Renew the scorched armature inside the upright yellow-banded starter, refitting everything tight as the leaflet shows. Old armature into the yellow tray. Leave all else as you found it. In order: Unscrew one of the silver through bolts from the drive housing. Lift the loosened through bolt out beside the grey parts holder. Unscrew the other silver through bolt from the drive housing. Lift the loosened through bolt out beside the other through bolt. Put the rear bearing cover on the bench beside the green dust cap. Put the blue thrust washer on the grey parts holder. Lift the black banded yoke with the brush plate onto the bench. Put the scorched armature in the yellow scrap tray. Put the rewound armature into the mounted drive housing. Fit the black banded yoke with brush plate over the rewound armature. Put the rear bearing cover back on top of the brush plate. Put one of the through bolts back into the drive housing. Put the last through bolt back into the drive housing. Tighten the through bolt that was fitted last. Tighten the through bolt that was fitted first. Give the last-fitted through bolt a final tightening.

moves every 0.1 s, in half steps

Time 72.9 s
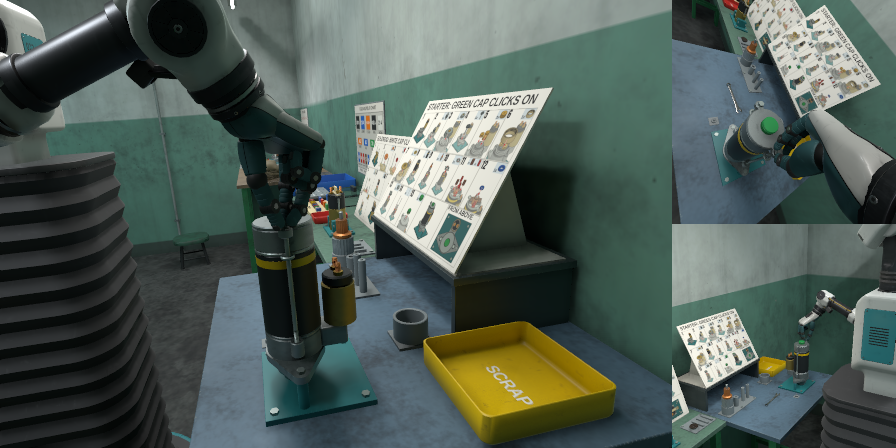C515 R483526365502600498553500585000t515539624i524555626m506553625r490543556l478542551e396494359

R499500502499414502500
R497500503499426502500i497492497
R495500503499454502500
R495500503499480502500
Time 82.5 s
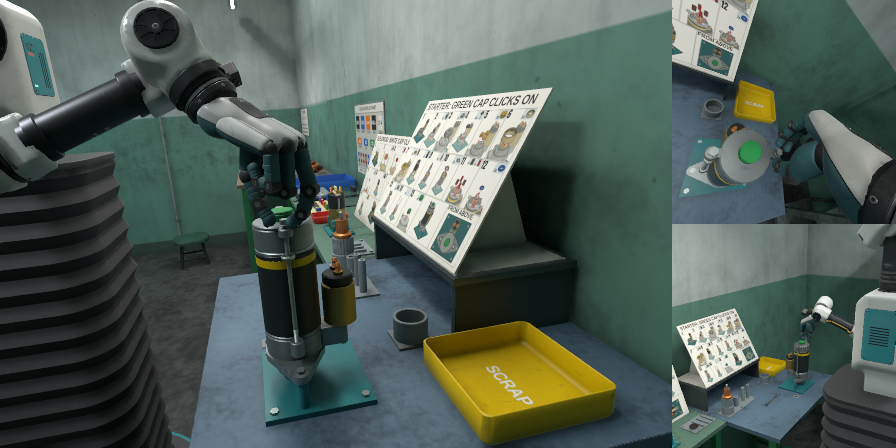C515 R483525365503600499594497466016t515531624i524563625m506563625r490540566l479540559e385509364

R499500504500550500500
R497502503499528502500
R499500502499514502500
hold
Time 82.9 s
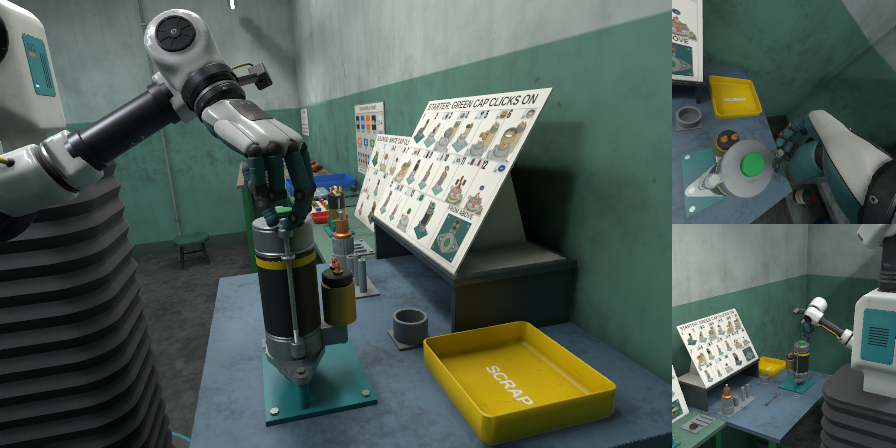C515 R483526365503600499582497443017t515531624i524563625m506563625r490540566l479540559e389514374

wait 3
Rt500501501
hold
hold
R499500502
hold
hold
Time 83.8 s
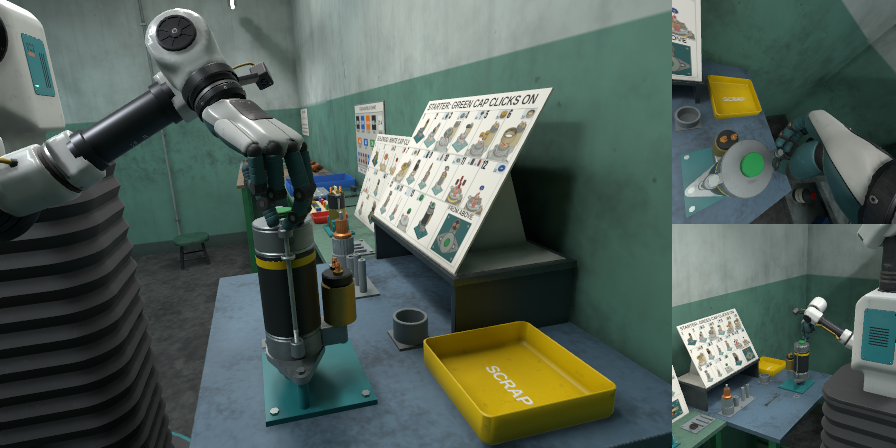C515 R483526365503600499582497443016t515532625i524563625m506563625r490540566l479540559e390514374

Rt500507499i500495500m500495500
hold
Ri500495500m500495500
Rt500499500i500495500m500494500
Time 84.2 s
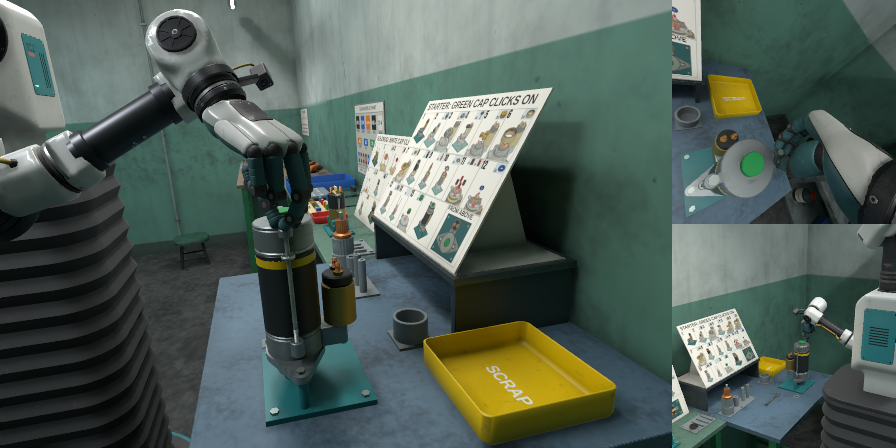C515 R483526365502600499582497443006t515536624i524558626m506557626r490540566l479540559e390514374

Rt500499500i500497500
Ri500500499m500494500
Rt501505499i499498499m500499499
Rt501510498i499496499m500499498r500500498l500500499
Rt502513496i499493498m500498497r500500497l500500497
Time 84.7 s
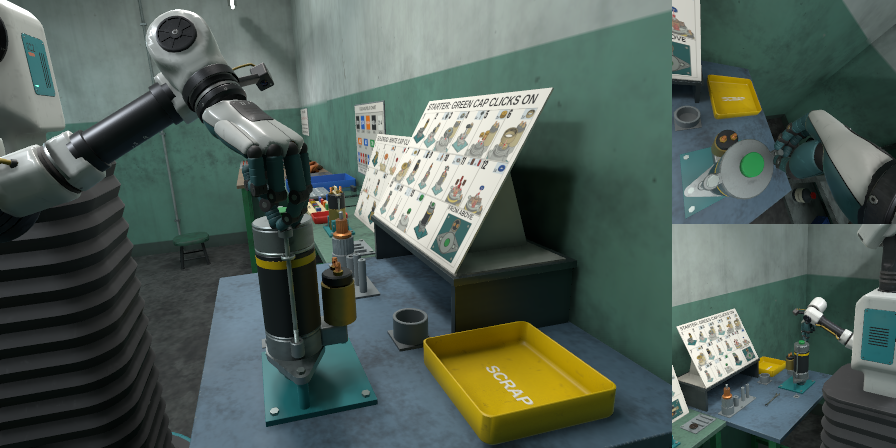C515 R483526365502600498582497443003t515537624i524556626m506553625r490540565l479540559e390515374

Rm500497498l501500497
R500498503500490500500i499493498m500497499r500500497
R502498501500464500500i498493498r500500497l501501498
R500498500499436502500m500497499l500500498
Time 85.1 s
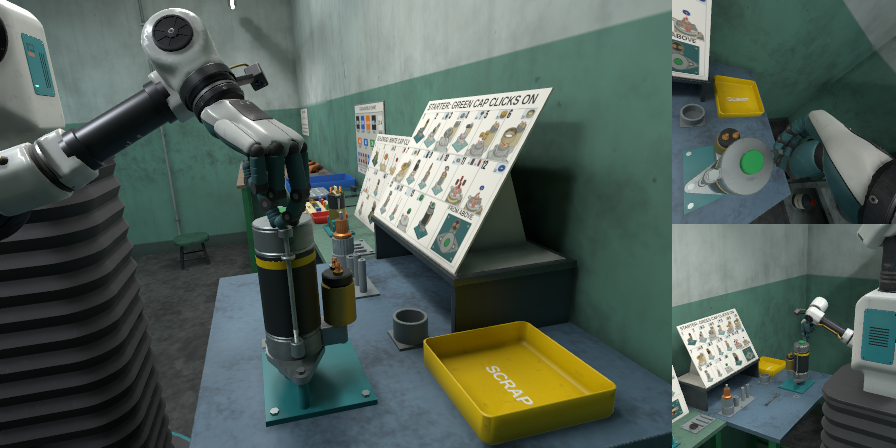C515 R483526365502600499588497452000t515538624i524555625m506551623r490540562l479540555e388513370

R500498500499412502500t501511496r500500497l500500498
R499498502499400502500
R499498502499404502500t500512496m500499500r500501497l500501498
R500498503499412502500
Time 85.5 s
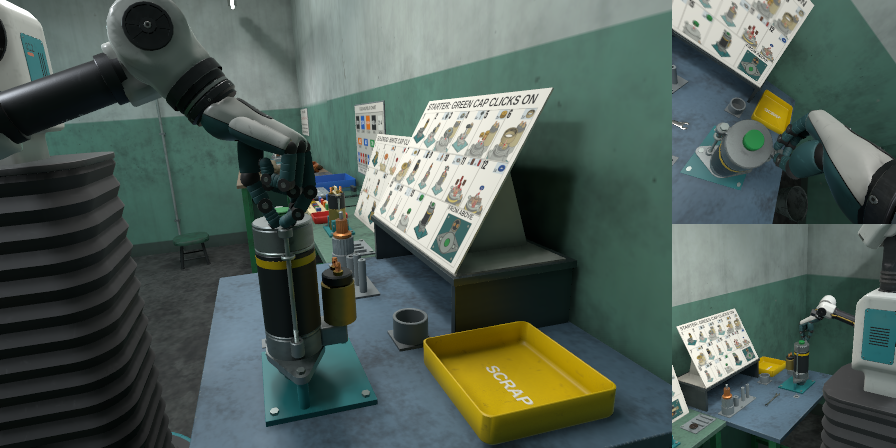C515 R483526365502600498599498517000t516538624i524556626m506551623r490540559l479540553e381498353

R500500503499416502500
R499500502499416502500t499511496r500501499l500501499
R499500502499416502500
R499500502497412500500
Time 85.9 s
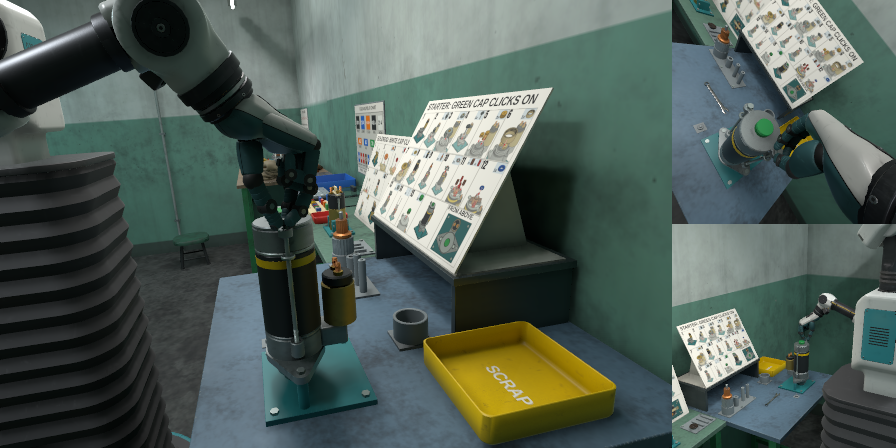C515 R483526365502600498572500569000t516538624i524556626m506551624r490541557l478542552e389494355

R499500502497406500500r500501499l500500499
R499500502499410502500
R499500502497420503500
R497498503497442503500
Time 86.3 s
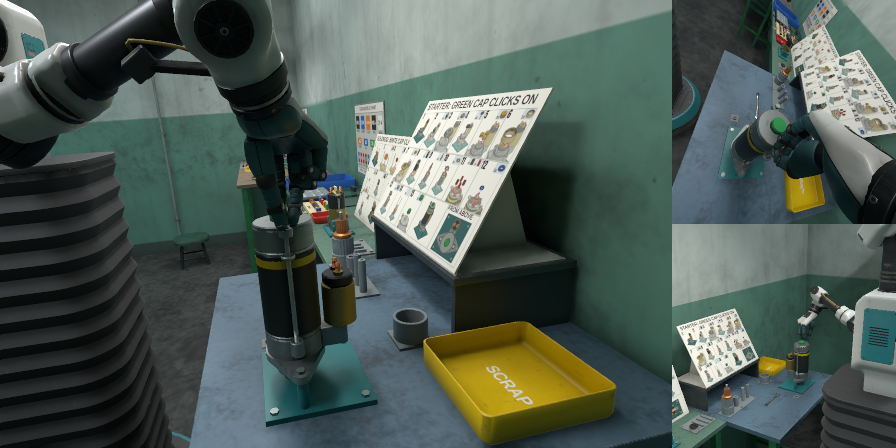C515 R484526365503600499516500599000t516538624i524556626m506550623r490542556l478542551e409490369

R496494502499470502500t498510497r500501500
R496492502
hold
R496492502
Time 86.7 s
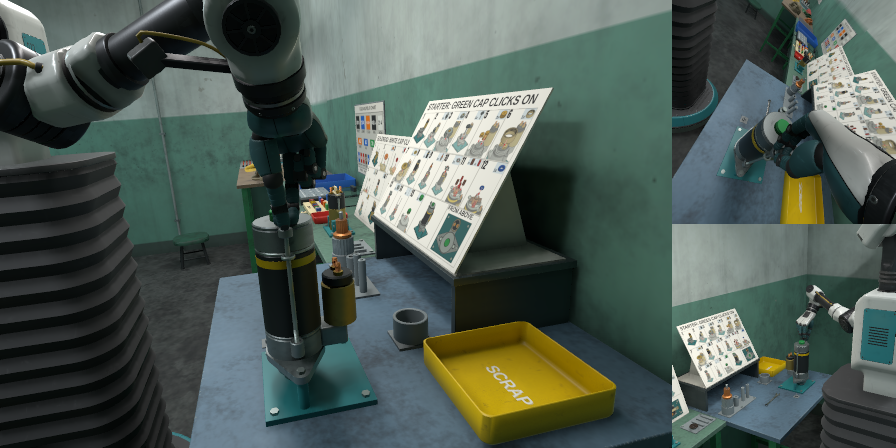C515 R484525365502600500503500600000t515538624i524556626m506551624r490543556l478542551e414487373

hold
hold
hold
R495494503498502499500t499505498i499496498
R496496502498506499500t500501500i500499500m500499500
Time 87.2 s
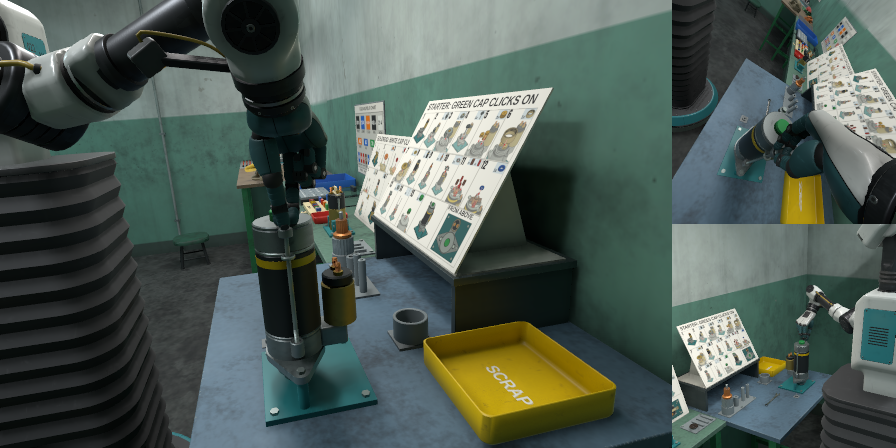C515 R484525365502600499504501600001t515538624i524556626m506551624r490543556l478542551e414487373

R496498502500530500500t500498500i500502500m500502500
R494498500501556498500t500496500i500504500m500504500
R494498500501576498500t500493499i500507499m500510500r500499502l500499501
R494498500501588498500t500495500m500511501r500497503l500499503
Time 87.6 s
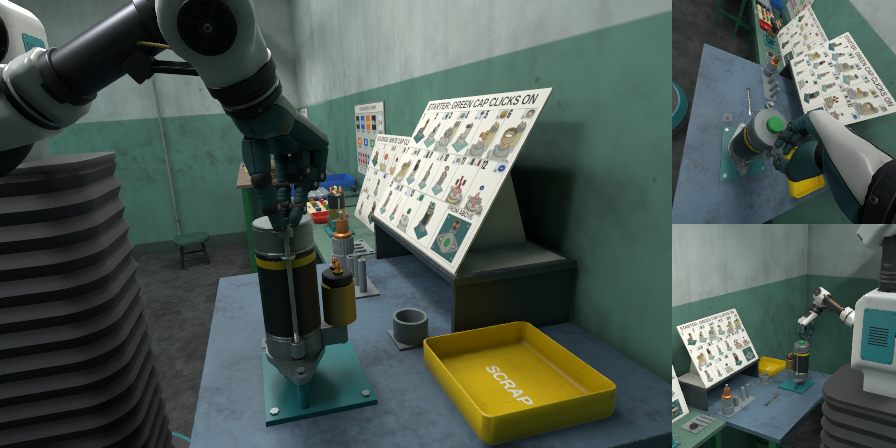C515 R483525364502600498546501589012t515533624i524562625m506558624r490542557l478541551e402493363

R495496503503590497500i499503500m500509501r500498506l501498506
R498496506503586497500m500503500r500499505
R499496507504584498500i500499500m500499500r500499504l501500502
R500498506504584498500r500499503l500500502
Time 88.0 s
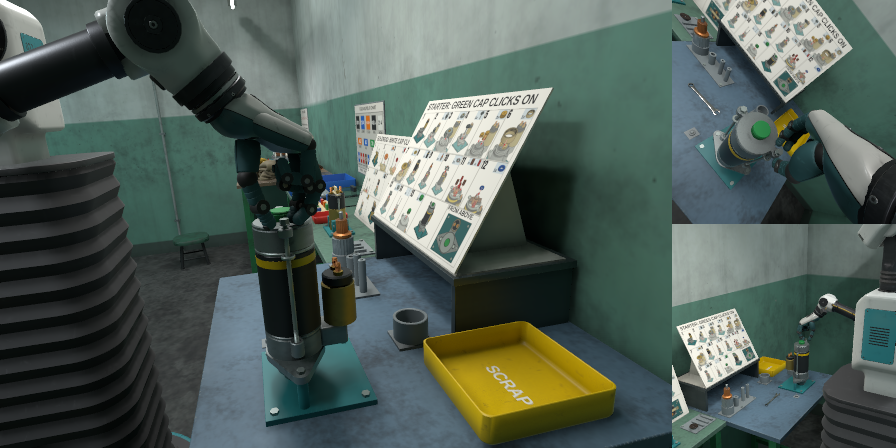C515 R483525365502600498589499545017t515531624i524563625m506563625r490540563l479540556e385494352

R499498504503584497500r500500502
R499498504503592497500r500500502l500499502
R500498503501598498500l500500502
R500498503501600498500r500500501
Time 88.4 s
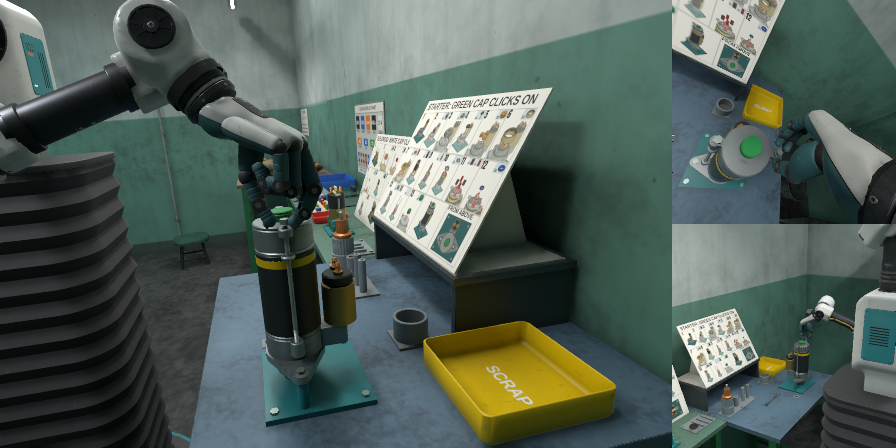C515 R483525365503600499598497480017t515531624i524563625m506562625r490540566l478539559e382503357

R500498503501602498500l501500501
R500498503503602500500
R499500504502602501500
R499500504502602501500
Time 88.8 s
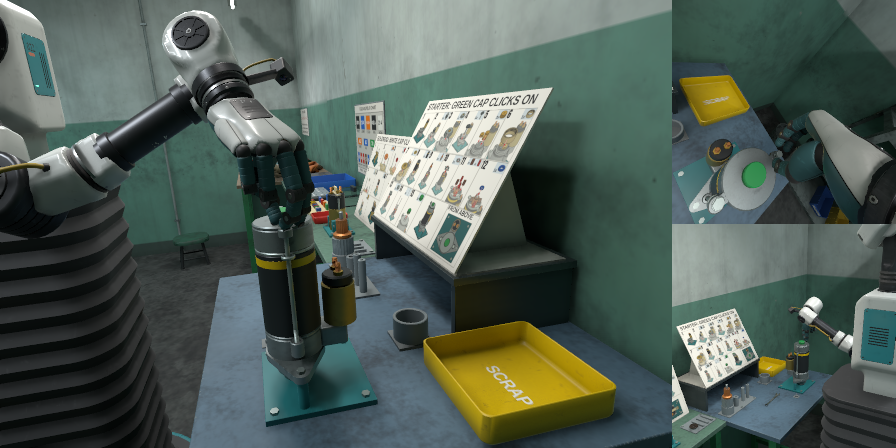C515 R483525365504600499559497419017t515531624i524563625m506562625r490540566l479539560e394516382

R499498504502600501500
R499496504502590501500
R498498506500576503500
R496500505500554503500
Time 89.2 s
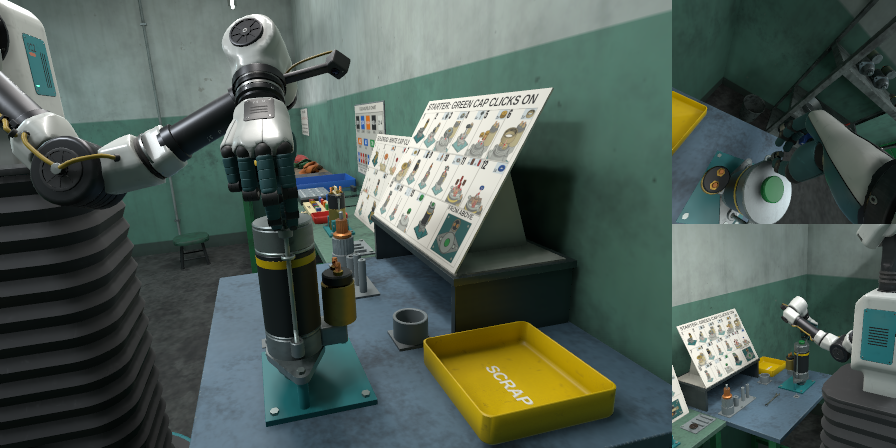C515 R484526365503600499502499400017t515531624i524563625m506562625r490540566l479539560e408512398

R497500503502532501500
R496498502500516500500
hold
Rt500501500
hold
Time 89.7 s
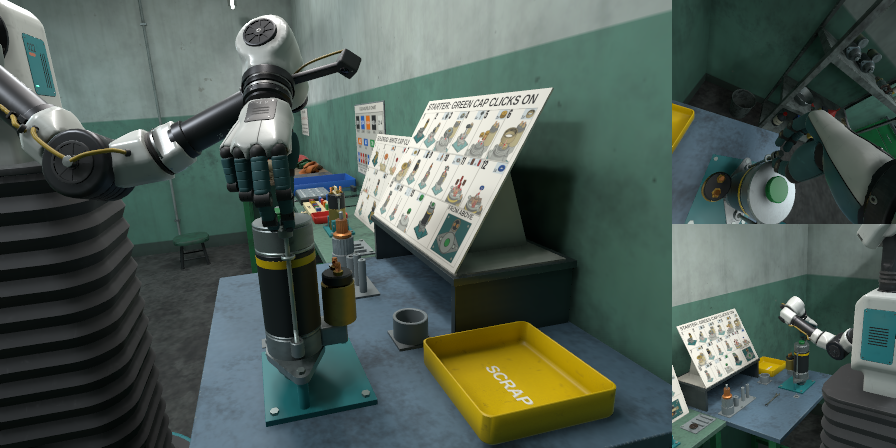C515 R483526365503600498491499400016t516531624i524563625m506562625r490540566l479539560e411510400

Rt499505500i500495500m500496500
R499498502
Rt500505500i500495500m500495500
Rt500505500i500495500m500495500
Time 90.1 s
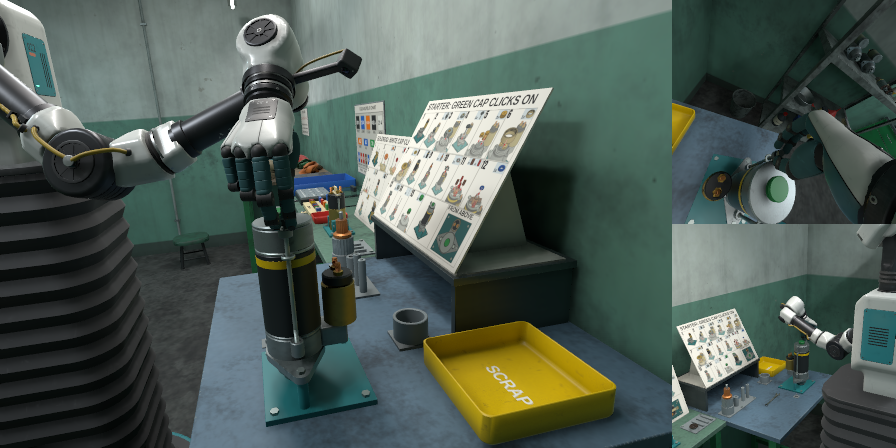C515 R484526365503600498491499400008t515535625i524558625m506558625r490540566l479539560e411510400

Rt500506500i500495500m500495500
Rt500501499i500494500m501500500
Rt500505498i499499499m500499499
Rt501510497i499498499m500497498r500501498l500500498
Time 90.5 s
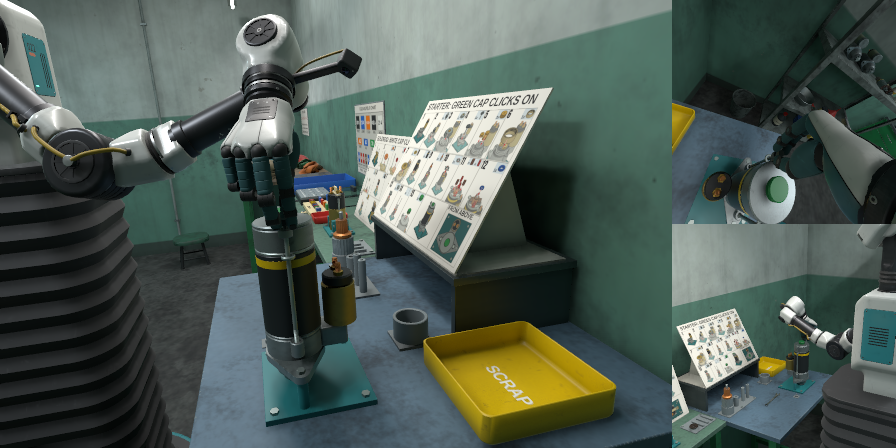C515 R484526365503600498491499400004t515536625i524553625m506556625r490540566l479539560e411510400

Rt501514496i498497498m499494498r500500497l500500497
hold
R497498500500494500500m500495498r500500497l501500497
R497498500500470500500r500500497
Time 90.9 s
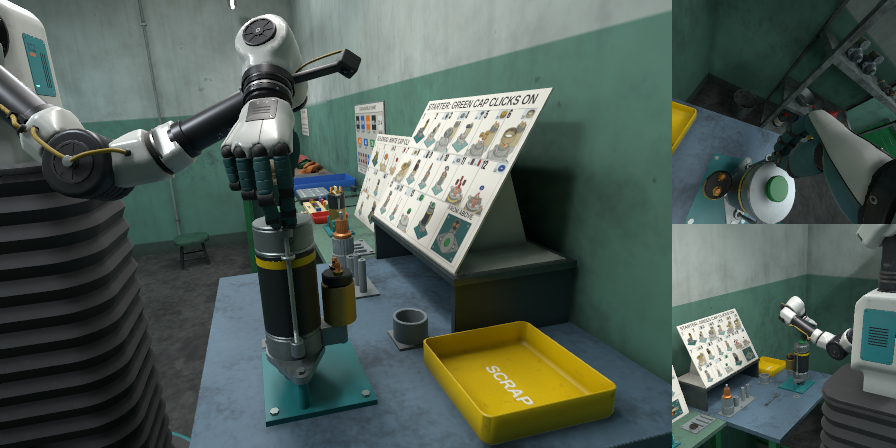C515 R484526365502600499495499400001t515538625i523553625m506555625r491540562l479539556e411510400

R497498500499442502500r500500497l501501498
R496498499499416502500r500500497l500500498
R496498499497402500500
R496498499497396500500r499501497l500500498
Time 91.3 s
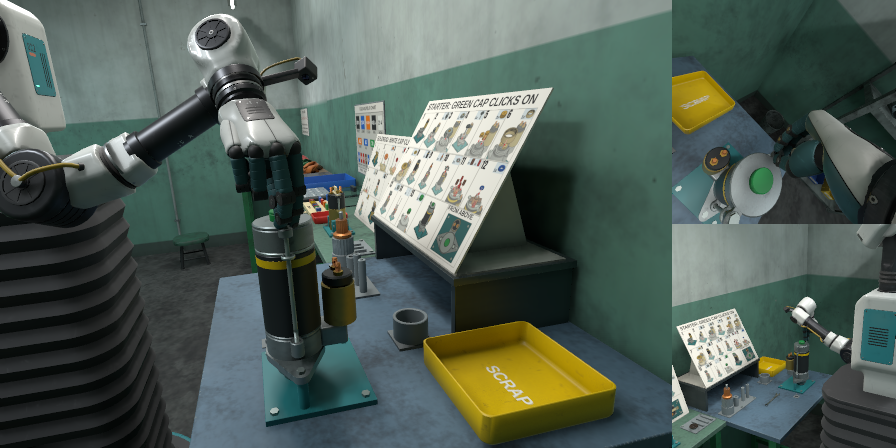C515 R483526365502600499553498415002t516537625i523554625m507555625r491540559l479539553e400516390

R498498499497392500500
R498498499497390500500
R497498500497392500500r500501499l500501499
R497498500499394502500
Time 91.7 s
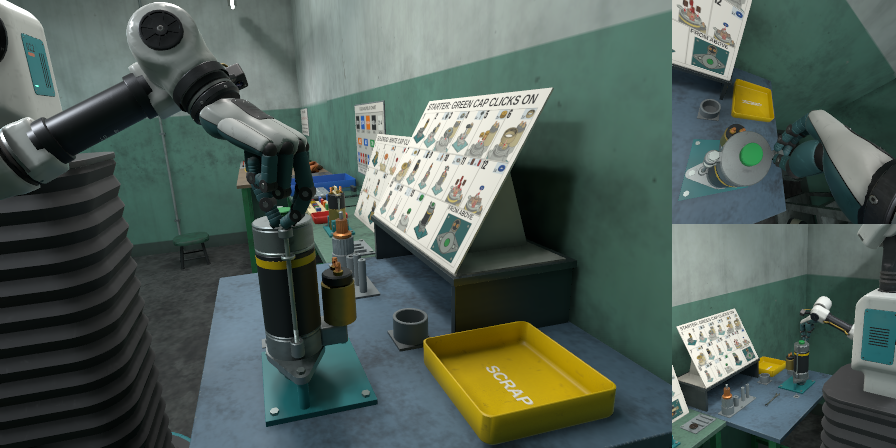C515 R483526365502600498597497478002t516538625i523554625m507554625r490541557l479540552e385509364

R497500500499396502500
R499500502499402502500t498512496r500502499l500501499
R499498502497410500500
R500500500499414502500
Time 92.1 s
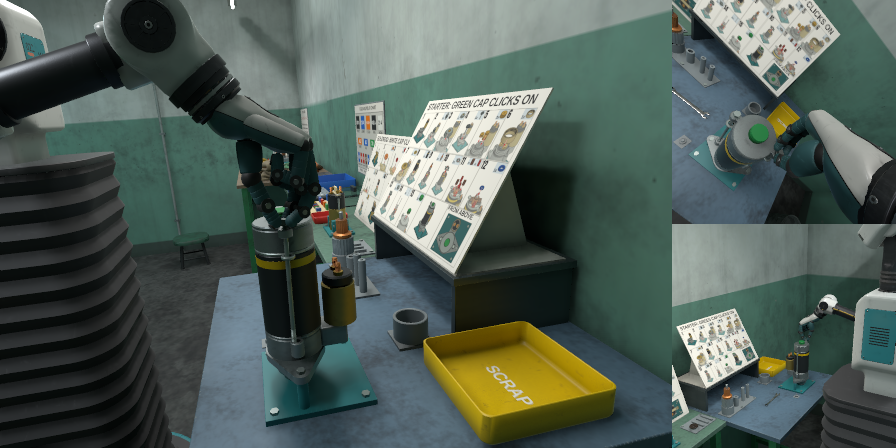C515 R483525365502600498593499537001t515538625i523554625m507555625r490543556l478541551e382495351

R500500500499414502500
R500500500499412502500
R500500497497410500500
R500500500497406500500
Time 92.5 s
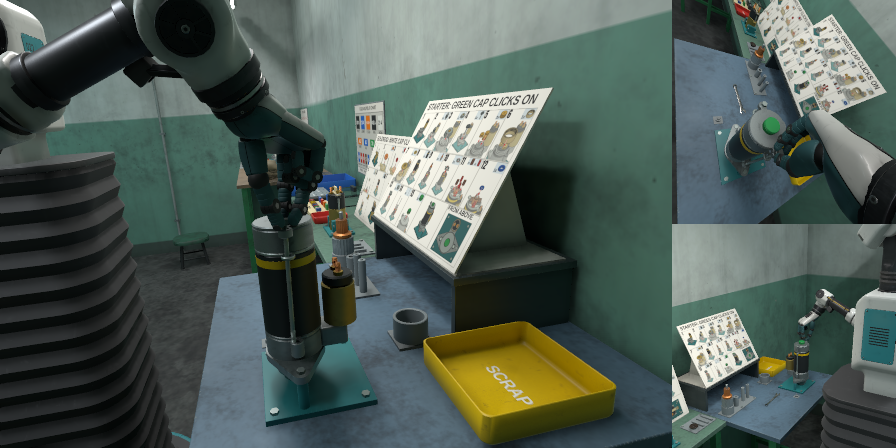C515 R483525365503600498546500589001t515539624i524555626m507556625r490543556l478541551e396494359

R500500500499412502500
R499500502499426502500t498509497i499494498
R497496503499454502500
R497492503499480502500
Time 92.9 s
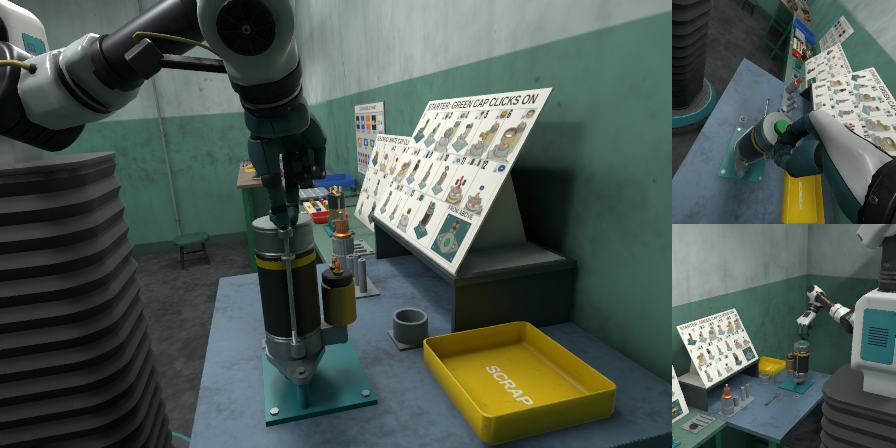C515 R483525365502600499504500600001t515539624i524554625m507555625r490543556l478541551e413488372

hold
R496492502t499511496m499494498
hold
hold
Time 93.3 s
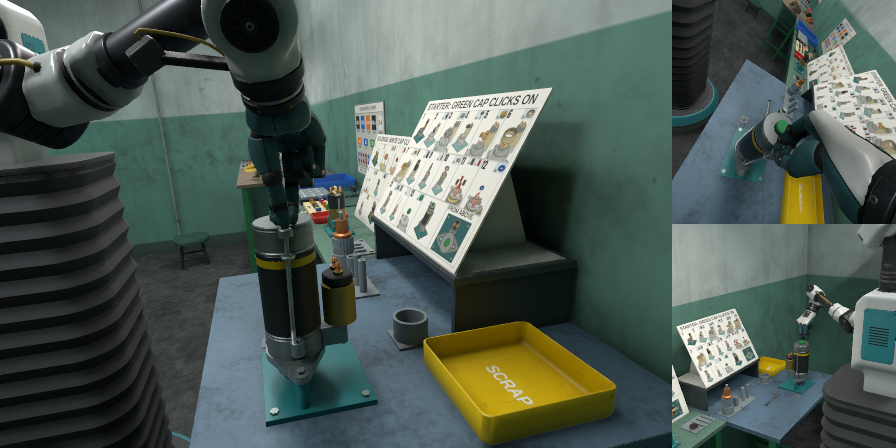C515 R483525365502600499503501600000t514539624i524554625m506555625r490543556l478541551e414487373

Rt500509497m500495498
Rm500496498
Rt500510497
Rt500509497
R497494503498502499500t501511496i499494498m500495498
R497490503498508499500
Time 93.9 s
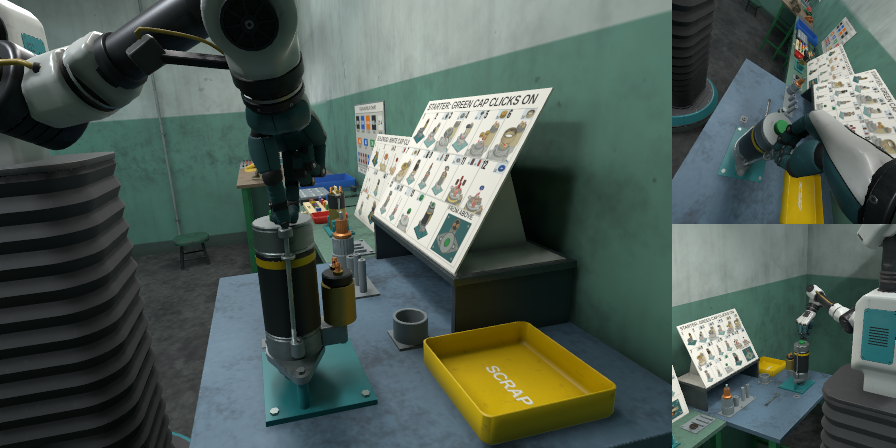C515 R484524365503600499504501600000t514539624i524554625m506553624r490543556l478541551e414487373

R496486502500516500500
R496478502500526500500
R496470502500534500500
R496462502503538500500
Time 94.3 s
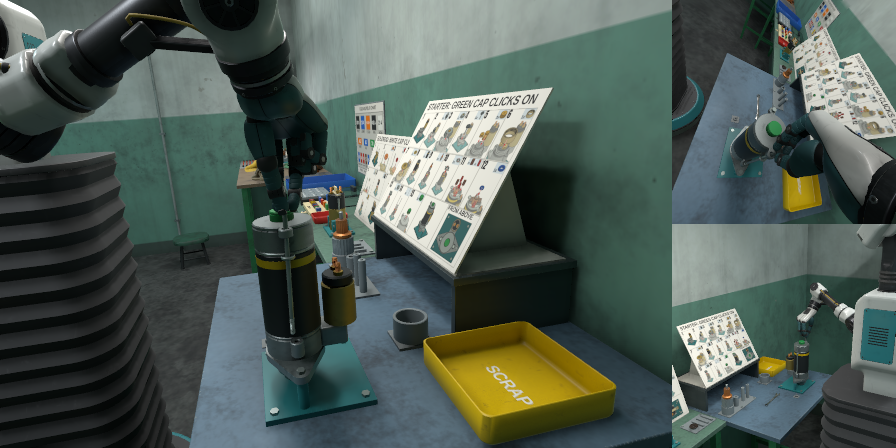C515 R484520365502600498524501597000t515540624i525554626m506553625r490543556l478541551e408490368

R495460503503540500500
R496460502502538501500
R497460503502538501500
R497458503502540501500
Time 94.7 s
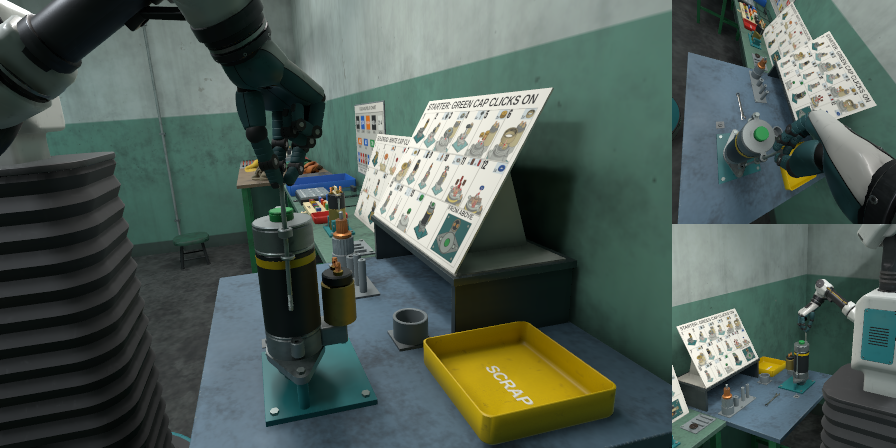C515 R484512365501600499550501586000t515539624i525554626m506553625r490543556l478541551e401490360

R497458503500540500500
R496454502500538500500
R496446502503536500500
R499430502503528500500
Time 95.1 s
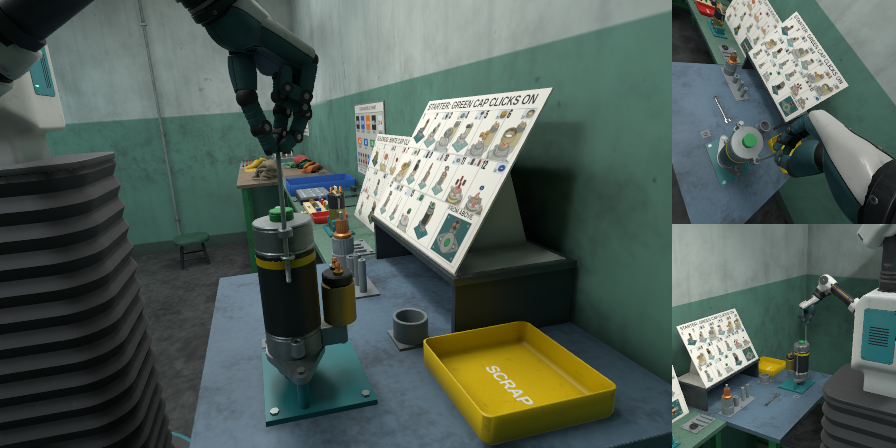C515 R483503365500600500572500569000t515539624i525554626m506553624r490543556l478541551e395487354

R499414502500516500500
R499404504499506502500
R501406511
R508436546t501510497i498493498m500497499
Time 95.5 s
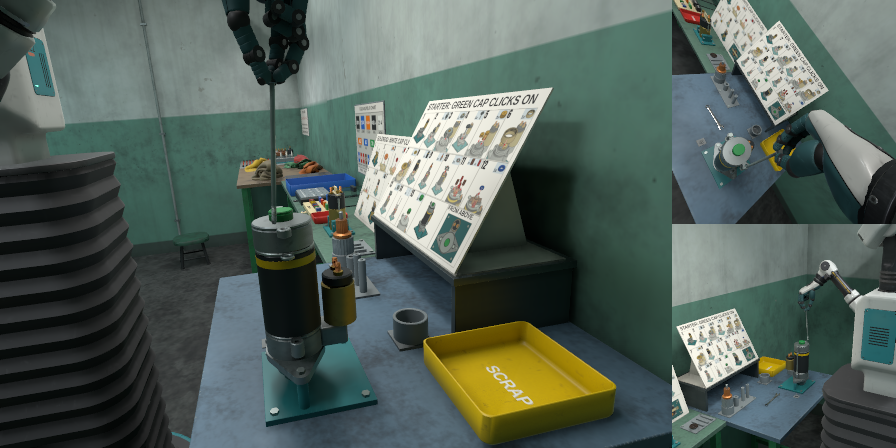C515 R484484366500600500575500566000t515540624i525554626m506553625r490543556l478541551e402482357

R516472585500500500500
R521494610
R523500615
R522500612
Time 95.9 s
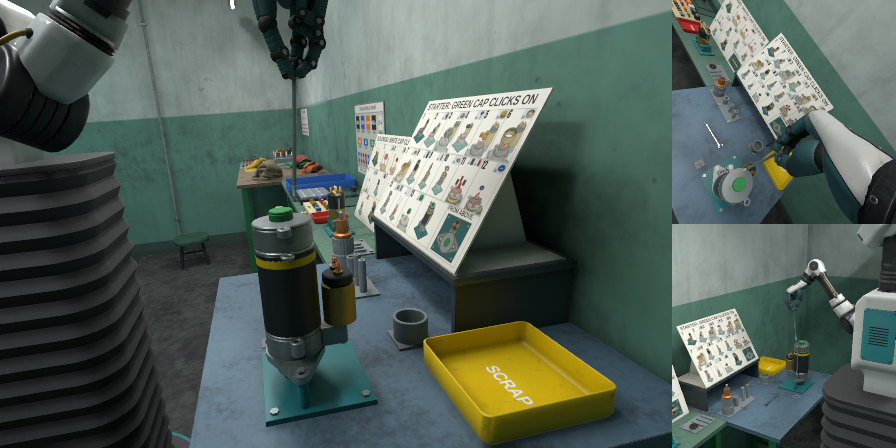C515 R489483388500600500575500566000t515539624i525554626m506554625r490543556l478541551e413488372

R522502612t501506498i498495498m500497499
R523510607
R528522606
R531538598t501507498m500498499
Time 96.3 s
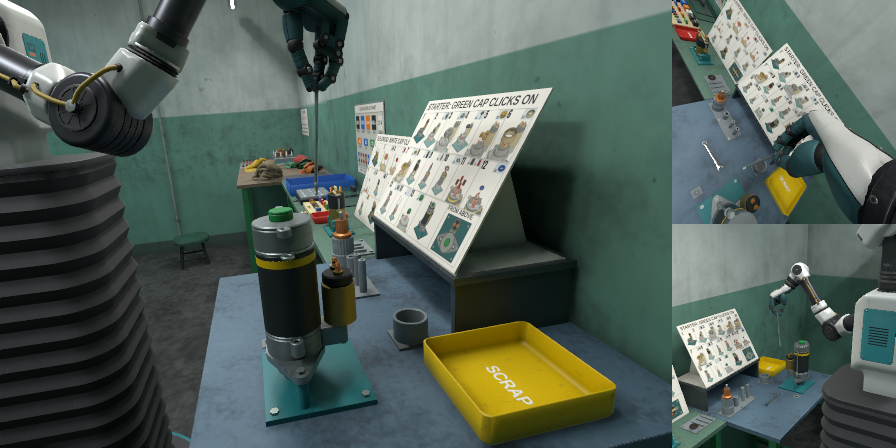C515 R495487411500600500575500566000t515539624i525554626m506553625r490543556l478541551e421493394

R535552594
R535558588
R533558587t501510497m500497499
R535558588t501511496i498494497m500497498
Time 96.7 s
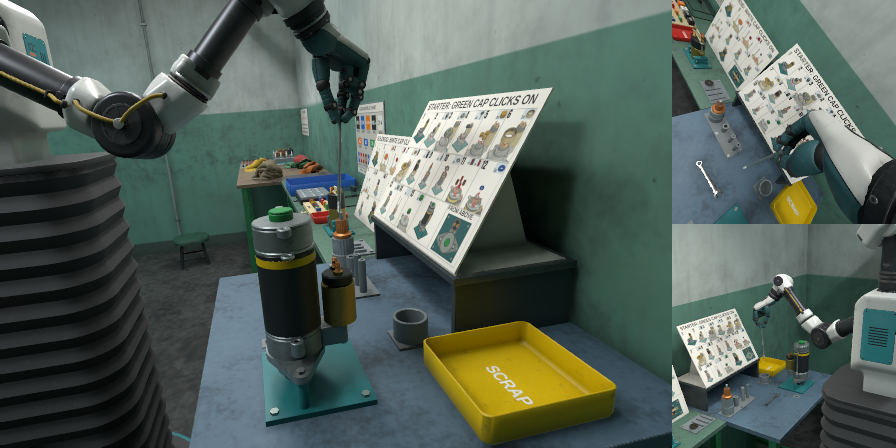C515 R503500429499600500575501566000t515539624i525554626m506554625r490543556l478541551e423497413

R533558587i498493497
R532558586
R530560581t501510497m499496498
R522560569
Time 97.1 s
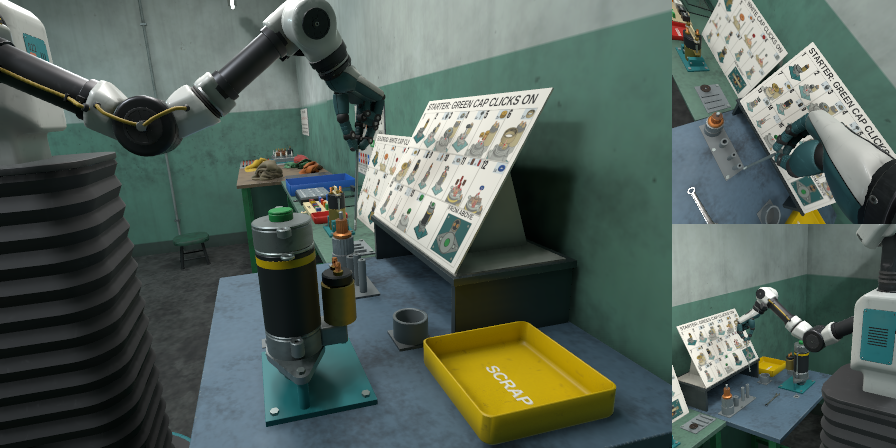C515 R509512445499600500575501566000t515540624i525554625m506554625r490543556l478541551e422497428

R513560559
R503556542
R498544530
R495524515t502508497m500497499
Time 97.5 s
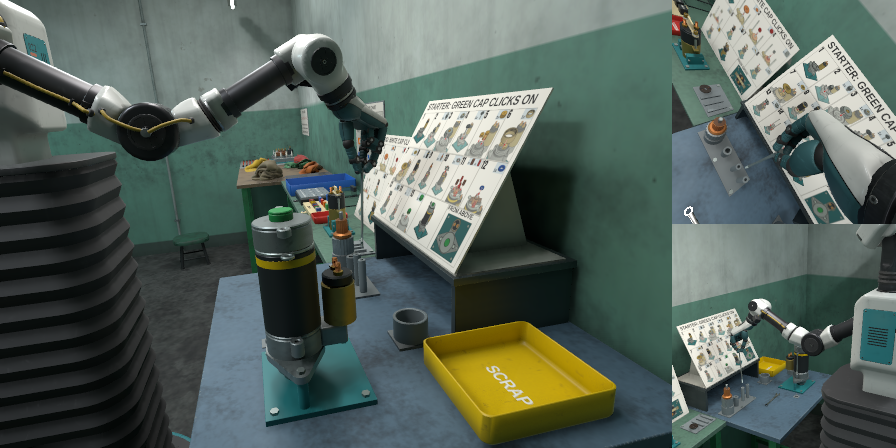C515 R511525455499600500575501566000t515540624i525553625m505554624r490543556l478541551e420499434

R496508507t501506498i498494498m501498500
hold
hold
Rm500497499
